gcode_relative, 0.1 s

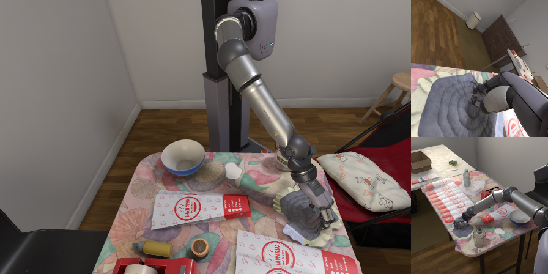R 618 -366 16, 2 0 -100, 99 -11 2, 13, tips 14 39 100, 17 59 108, 3 71 105, -10 81 102. Camera 735 -798 621, -62 44 -65, 63 77 -8

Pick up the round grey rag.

G91 G1 X0.0 Y0.0 Z0.0 A0.0 B0.0 C0.0 S0.0
M100 (thumb) 0.6 6.9 -3.8
M100 (index) -0.1 -12.1 -6.0
M100 (middle) 1.0 -12.8 -3.4
M100 (ring) 0.0 -8.5 0.0
